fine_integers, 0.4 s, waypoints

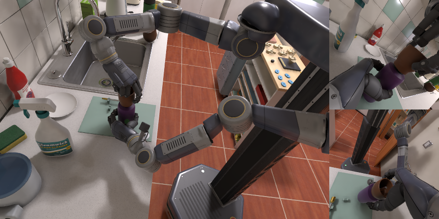R 484 -292 200, 1 1 -100, -58 82 0, 69, tips 15 5 124, 24 89 125, 6 89 125, -10 40 66, -22 39 59. L 485 -288 93, -49 -84 -24, -86 51 1, 58, tips 15 -10 124, 24 -83 125, 6 -83 126, -10 -43 56, -22 -42 51. Base. Camera 661 214 720, -39 -56 -73, -89 43 14
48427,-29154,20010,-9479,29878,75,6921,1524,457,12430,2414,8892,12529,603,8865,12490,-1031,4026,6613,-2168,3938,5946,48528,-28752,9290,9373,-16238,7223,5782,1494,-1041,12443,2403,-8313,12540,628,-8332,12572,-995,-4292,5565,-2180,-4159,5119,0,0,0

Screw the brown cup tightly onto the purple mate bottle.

48416,-29222,19970,-9419,29915,35,5989,1524,957,12430,2414,8392,12529,603,8365,12490,-1032,4024,6582,-2157,3948,5925,48472,-28782,9303,9374,-16330,7244,4307,1730,-4130,11845,2234,-6689,12333,620,-6663,12140,-1006,-4315,5524,-2129,-4115,5162,6,1,1
